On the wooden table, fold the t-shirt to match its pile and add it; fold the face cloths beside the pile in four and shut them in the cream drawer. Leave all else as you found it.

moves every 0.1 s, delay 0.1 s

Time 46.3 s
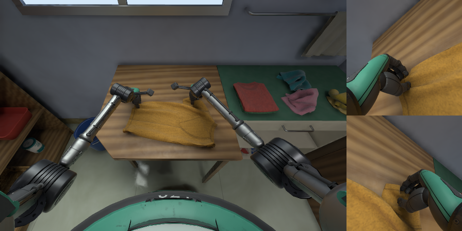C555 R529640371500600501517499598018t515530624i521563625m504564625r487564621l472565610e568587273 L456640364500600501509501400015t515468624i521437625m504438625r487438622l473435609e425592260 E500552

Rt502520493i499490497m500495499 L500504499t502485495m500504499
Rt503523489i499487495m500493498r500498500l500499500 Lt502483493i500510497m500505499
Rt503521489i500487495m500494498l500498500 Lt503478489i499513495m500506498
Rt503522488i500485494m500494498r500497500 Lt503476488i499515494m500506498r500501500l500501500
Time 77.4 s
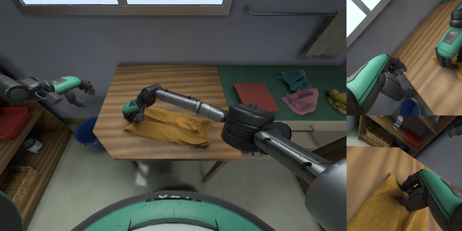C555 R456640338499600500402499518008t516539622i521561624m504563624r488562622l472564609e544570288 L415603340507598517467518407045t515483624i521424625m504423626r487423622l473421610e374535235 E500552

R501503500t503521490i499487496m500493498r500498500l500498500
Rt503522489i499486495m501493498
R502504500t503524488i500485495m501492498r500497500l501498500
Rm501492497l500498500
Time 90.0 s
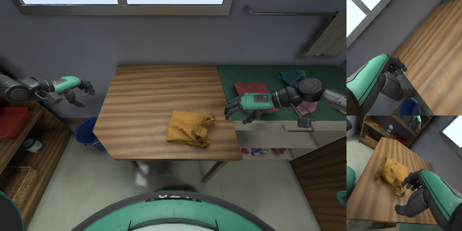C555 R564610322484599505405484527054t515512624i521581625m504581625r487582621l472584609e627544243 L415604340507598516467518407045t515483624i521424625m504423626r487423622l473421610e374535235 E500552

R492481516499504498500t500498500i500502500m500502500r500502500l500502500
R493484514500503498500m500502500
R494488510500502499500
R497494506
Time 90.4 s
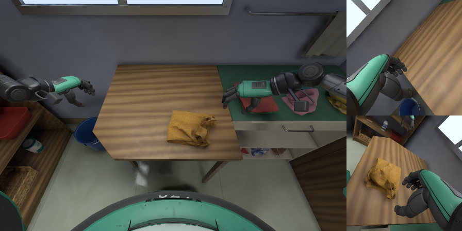C555 R561603328487599504407486533058t515510624i521584625m504584625r487584621l472587609e626546247 L415604340507598516467518407045t515483624i521424625m504423626r487423622l473421610e374535235 E500552

R499498502
hold
hold
Lt505498501i500496500m500499500
Lt528485499i501480499m500488502r500495500l499499500
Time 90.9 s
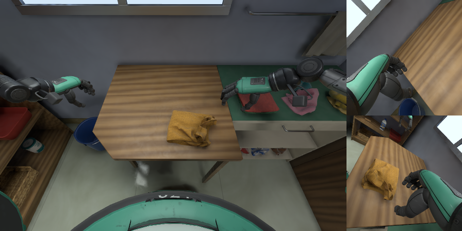C555 R560601330487599504407486534059t515510624i521584625m504584625r487585621l472587609e626547248 L415604340507598516467518407045t515483624i521424625m504423626r487423622l473421610e374535235 E500552

Lt549463487i503458491m500466501r499476500l497490498
Lt548443469i505443476m500444491r497457493l492477492
Lt522434456i504455474m500445482r496445480l490467484
Lt494446461i502478483m500464481r497458478l491470481
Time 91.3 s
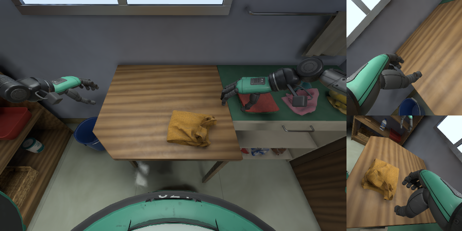C555 R560601330487599505407486534059t515510624i521584625m504584625r487585621l472587609e626547248 L415604340507598516467518407050t563451614i524382617m504389627r486399622l469411607e374535235 E500552

Lt485469477i501494493l495480485
Lt491489492i501496496m501490490r499491491l498490490
Lt493496499l499495495
L504501498i500498498m500495495
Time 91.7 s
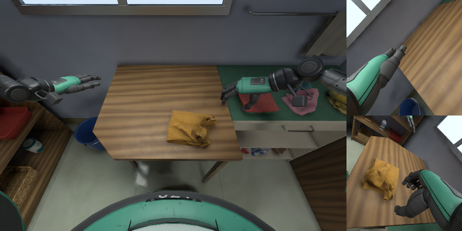C555 R560601330487599504407486534059t515510624i521584625m504584625r487585621l472587609e626547248 L415604340507598516467518407028t560398575i527359599m504352607r483357600l461379588e374535235 E500552

L511505496501500500500t496498500m500498498
L519509493503500500500t500500499
L525512491504499499500t501500500
L529514490504499499500t499500500
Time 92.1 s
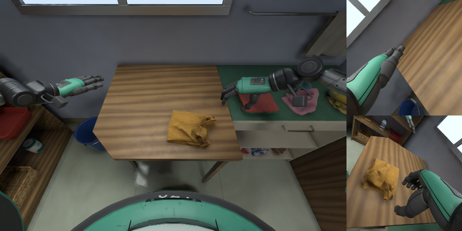C555 R560601330487599504407486534059t515510624i521584625m504584625r487585621l472587609e626547248 L418605339507598518467519408030t556396575i527357597m504347602r482355598l460377585e374536235 E500552

L530514490503499499500t499499500
L530513490504499499500
L530513491504499499500
L530513491504499499500t499500500
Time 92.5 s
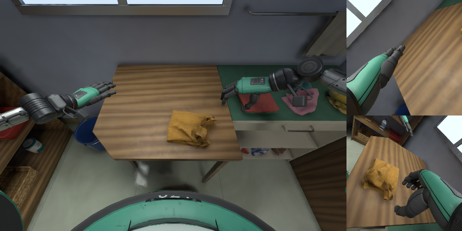C555 R560601330487599504407486534059t515510624i521584625m504584625r487585621l472587609e626547248 L432612334508597524469525408030t557396574i527357597m504347602r482355597l460377585e375546233 E500552

L530512492504499499500
L530513492504499499500t499500500
L530513493504499499500
L530513493504499499500
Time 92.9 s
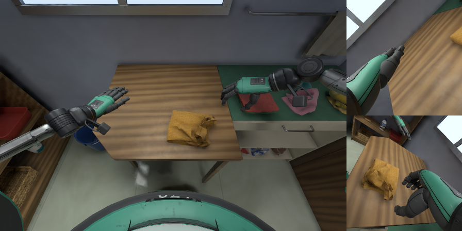C555 R560601330487599504407486534059t515510624i521584625m504584625r487585621l472587609e626547248 L444616331509595529471530409030t556396574i527357597m504347602r482355597l460377585e381562230 E500552

L531512494504499499500
L531512495504499499500
L531513496503499499500
L531512497503499499500
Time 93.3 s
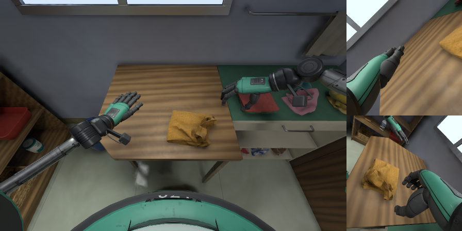C555 R560601330487599504407486534059t515510624i521584625m504584625r487585621l472587609e626547248 L457622329510593535473536411030t555396574i527357597m504347602r482355597l460377585e391578226 E500552

L531511498504499499500
L534511498503499499500
L536511498503498499500
L538509499503498499500
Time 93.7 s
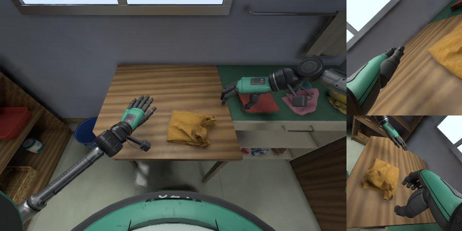C555 R560601330487599504407486534059t515510624i521584625m504584625r487585621l472587609e626547248 L471627328511591539475541412030t555396574i527357597m504347602r482355597l460377585e404590224 E500552

L540509498502498500500e537519499
L540509498502499500500
L539508499503499499500
L536509499503499499500
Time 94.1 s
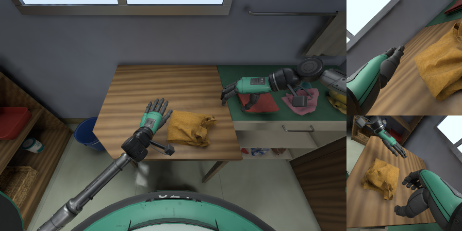C555 R560601330487599505407486534059t515510624i521584625m504584625r487585621l472587609e625547248 L490631328510590543478544413030t555396574i527357597m504347602r482355597l460377585e421598223 E500552

L533510499503498499500
L527512499503498499500e526505499
L520514499e514503505
L513517499502499499500e504501510
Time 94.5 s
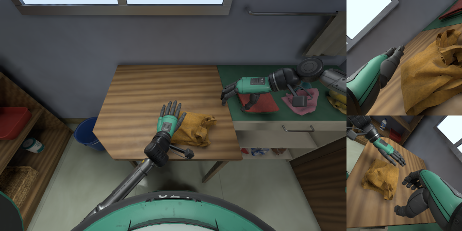C555 R560601330487599505407486534059t515510624i521584625m504584625r487585621l472587609e625547248 L504636328510588547481548415030t555396574i527357597m504347602r482355597l460377585e435602222 E500552

L507523500e498500512
L503525500e500500508
L501523500e501501505
L501516499500500500500e499500505
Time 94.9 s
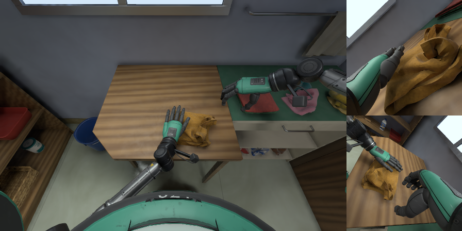C555 R560601330487599505407486534059t515510624i521584625m504584625r487585621l472587609e626547248 L508645327510587549482550415030t555396574i527357597m504347602r482355597l460377585e436602225 E500552

hold
L499501500
hold
hold
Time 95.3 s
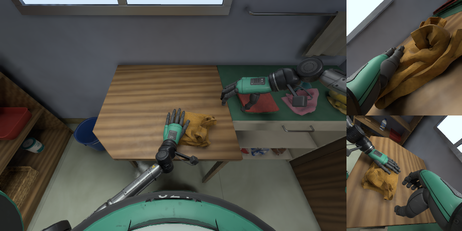C555 R560601330487599505407486534059t515510624i521584625m504584625r487585621l472587609e626547248 L508649327510587549482550415030t555396574i527357597m504347602r482355597l460377585e436602227 E500552

hold
L500501500
L500503500
L500505500
L500505500
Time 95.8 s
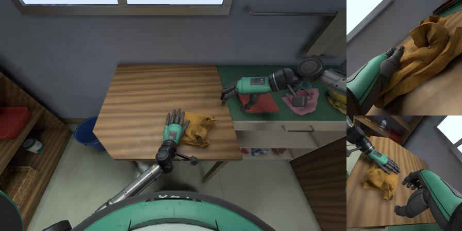C555 R560601330487599504407486534059t515510624i521584625m504584625r487585621l472587609e626547248 L508650327510587549482550415030t555396574i527357597m504347602r482355597l460377585e436603227 E500552

L500505500
L500505500
L500505500
L500506501
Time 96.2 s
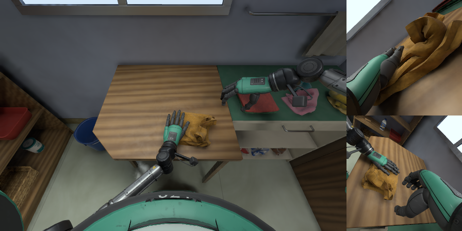C555 R560601330487599505407486534059t515510624i521584625m504584625r487585621l472587609e626547248 L508653327510587549482550415030t555396574i527357597m504347602r482355597l460377585e437603227 E500552

L499506500
L499505500t500500501
L500504500
L500503500
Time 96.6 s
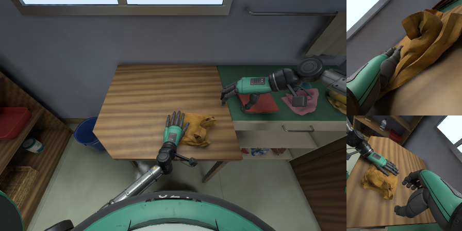C555 R560601330487599505407486534059t515510624i521584625m504584625r487585621l472587609e626547248 L508655328510587549482550415029t556396574i527357597m504347602r482355597l460377585e438603227 E500552

L500503500
Lt501501501
hold
L499502500r500501501
hold
R495500497500500499500t500496500i500503500m500503500r500503500l501501500 L499503500t500500501
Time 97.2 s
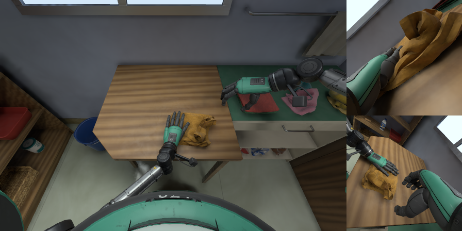C555 R560601330487599505407486534059t515510624i521584625m504584625r487585621l472587609e626547248 L508655328510587549482550415030t556396574i527356597m504347602r482355597l460377585e438603227 E500552

R487500492500498497500 L500504500
R479502488499497495500t500495500i500504500m500504500r500504500l500503499 L500504500t501501501r500501501
R473505485498496494500t500494500i500507500m500506500r500507500l500507498 L499505500t501501501
R471508484498495493500t500496500i500504500m500504500r500504500l500505499 Lt500501501
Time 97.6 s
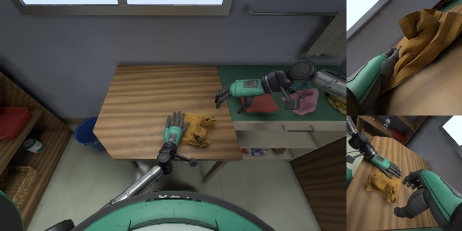C555 R554602326492600503405491531067t515505624i521588625m504588625r487588621l473589609e625547249 L508655328511586549482550415030t556396574i527356596m504347602r482355597l460377585e438603228 E500552

R472511484498494492500t500492500i500508500m500508500r500508500l500507497 Lt500501501
R475513486498494492500t500497500i500503500m500503500r500503500l500502499e491509516 L499505500r500501502
R477514489498494493500t500493500i500507500m500508500r500508500l500506497e490509517
R480515491498495494500t500497500i500503500m500503500r500503500l500502499 Lt501501502
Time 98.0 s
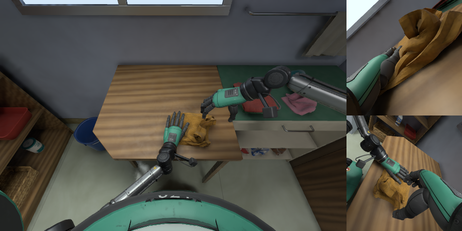C555 R543607319504600500403504523081t515499624i521595625m504595625r487596622l472596606e622551255 L508656328511586549482550415030t555396574i527356596m504347602r482354597l460377585e438603228 E500552

R482517492498496495500t501492500i500506500m500508500r500508500l500505498 L500506499r500502502
R485521494499497496500t501492499i500506499m500508500r501507500l500505498 Li501501501
R487526496i500506499l500505497 Lt500501502
R490529497t500497499r500503500 Lt501502502
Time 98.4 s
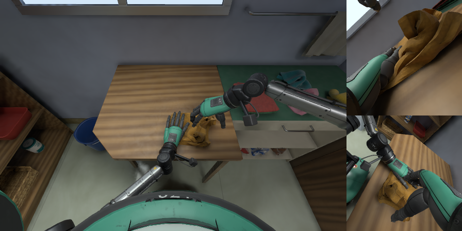C555 R535615316511599498402511517096t515489623i522603625m504604626r487605622l472602603e617556261 L508656328511586549482550415029t555396574i527356596m504347602r482355598l460377585e438603228 E500552

R495530497 Lt502502502
R500527498 Lt501502502i500501501
R502521498 L499505500
R503513499
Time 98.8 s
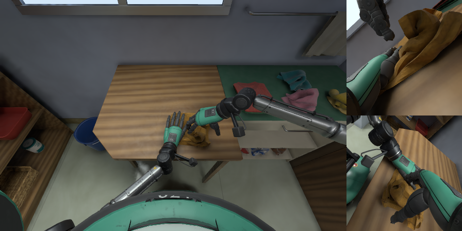C555 R534627315511599498402511517096t515488623i522606624m504606626r487607622l473601604e615561261 L508655328511586549482550415029t555396574i527357597m504347602r482355598l460377585e438603227 E500552

hold
Li500501501
hold
Lr500501501
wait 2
R500500501
hold
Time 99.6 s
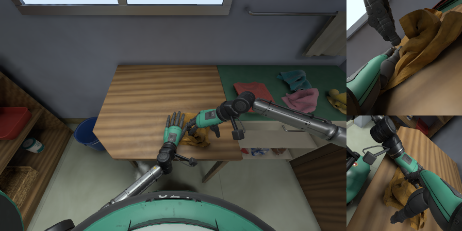C555 R534630315511599498402511517096t515488623i522606624m504606626r487607622l473601604e615562260 L508655328511586549482550415030t555396574i527357597m504347602r483355597l460377585e438603228 E500552

R500500501
hold
hold
Li499500501
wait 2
Lr499501501
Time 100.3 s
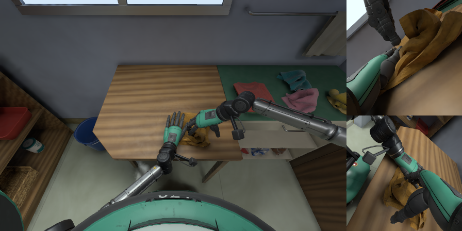C555 R534630315511599498402511517096t515488623i522606624m504606626r487607622l473601604e615562260 L508655328511586549482550415030t555396574i526356597m504347602r483355597l460377585e438603228 E500552

Li500501501
Lt501501501
Rl499503498 Li501500500
Lt500501501i500501501r500501501
Lt499501501i500501501
hold
Lt498500502
Lt496500502r500501501
hold
L499506500t498500502
R500500501 Lt498500502
Lt499500501i501501501
Lt499501501
Lt500501501
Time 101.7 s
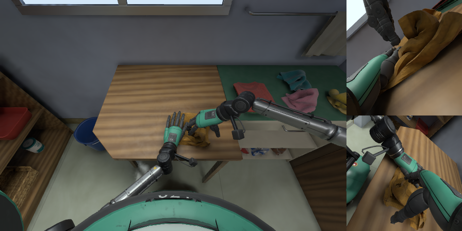C555 R534630315511599498402511517096t515488623i522606624m504606626r487607622l473601604e614562260 L508656328511586549482550416028t551395574i526356597m504347602r482355597l460377585e438603228 E500552

hold
Lt499501501r501501501
R504502499
R508503498 Lt499500502
R512504497 Lt500501502
R516505496 Lr500501502
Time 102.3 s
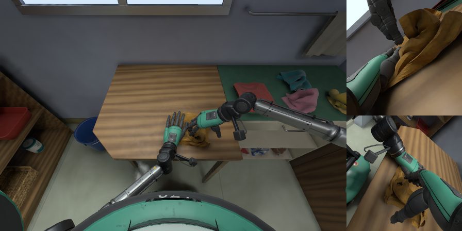C555 R536630314511599498402511517096t515488623i522606624m504606626r487607622l473601604e615562259 L508656328511586549482550415029t551395574i527356597m504347602r483355597l460377585e438603228 E500552

R519505496
R519503496 Lt500501501i500501501
R518502497 Lt499500501r499501502
R519502497
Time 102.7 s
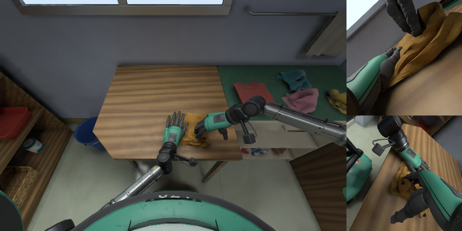C555 R544632312510599499402511517096t515488623i522606624m504606626r487607622l473601604e619559255 L508656328511586549482550415029t551395574i527357597m504347602r483355598l460377585e438603228 E500552

R520503498
R519503498 Lt500501501r500501500
R519504498 Lr499500500
R519504498 Lr500501501
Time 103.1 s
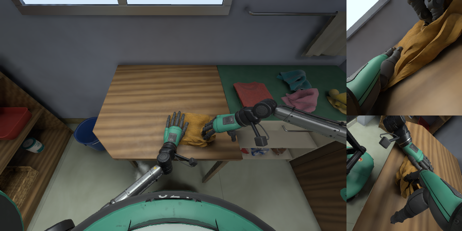C555 R552633311510599499402510517096t515488623i522606624m504606626r487607622l473602604e622556251 L508656328511586549482550416028t551395574i527357597m504347602r482355598l460377585e438603228 E500552

R519504498 Lt499500502
R519504498 Lt500501502
R519504498 Lt499501502r500502501
R519503498 Lt500501502
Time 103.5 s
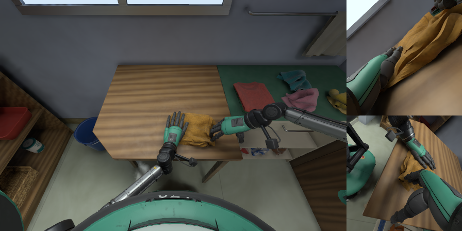C555 R560635310510599498402511517096t515488623i522606624m504606626r487607622l473602604e624553247 L508656328511586549482550415028t551395574i527357597m504347602r482355597l460377585e438603228 E500552

R520502498
R522501498
R521500498
R518500498
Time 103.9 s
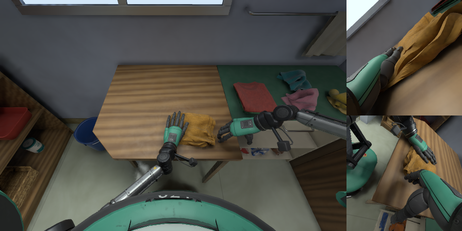C555 R569635309511599499402511517096t515488623i522606624m504606626r487607622l473602604e626549244 L508656328511586549482550416028t552395574i527357597m504347602r482356597l460377585e438603228 E500552

R511499499500501501500 Lt500501501
R505498501500502502500
R501496502500502502500
R500493503500501502500
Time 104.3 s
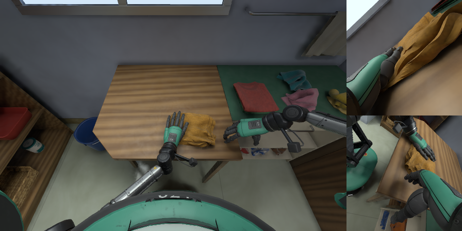C555 R574635308509600499402509518096t515488623i522606624m504606626r487607622l473602603e627546242 L508656328511586549482550415028t551395574i527357597m504347602r482356597l460377585e438603228 E500552

R500489504500501502500 Li501501500r500500502
R501486505500501502500
R500484506500502502500
R500481507501502502500 Li501501501
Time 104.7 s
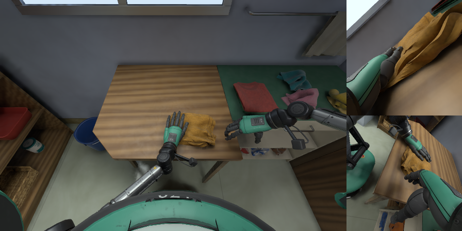C555 R574630309506600499402506520096t515488623i522606624m504606626r487607622l473602603e628545241 L508656328511586549482550415028t551395574i527357596m504347602r482355597l460377585e438603228 E500552

R500478509501501502500 Li500501502
R500477510500501502500
R500475511500502502500 Lr500501501
R501473511500502502500 Lr500501500
